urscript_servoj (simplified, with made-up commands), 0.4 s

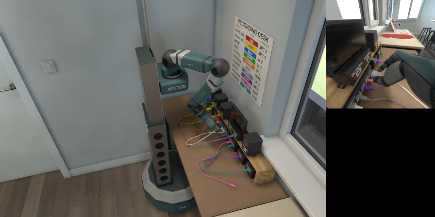R joints 55 77 139 -90 55, 286 -259 146, 66 -7 -75, -10 -99 1, 7, tips 15 32 125, 15 62 125, 7 45 63. Torso joints 804. Base. Camera -219 -1339 1219, 11 79 -60, 97 -21 -9
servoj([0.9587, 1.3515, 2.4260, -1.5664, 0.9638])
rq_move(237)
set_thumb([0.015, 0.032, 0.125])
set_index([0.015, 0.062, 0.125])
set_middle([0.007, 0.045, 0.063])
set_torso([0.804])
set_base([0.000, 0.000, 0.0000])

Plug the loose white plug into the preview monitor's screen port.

servoj([0.9559, 1.3469, 2.4255, -1.5571, 0.9607])
rq_move(255)
set_thumb([0.017, 0.043, 0.122])
set_index([0.017, 0.051, 0.122])
set_base([0.020, 0.000, 0.0000])
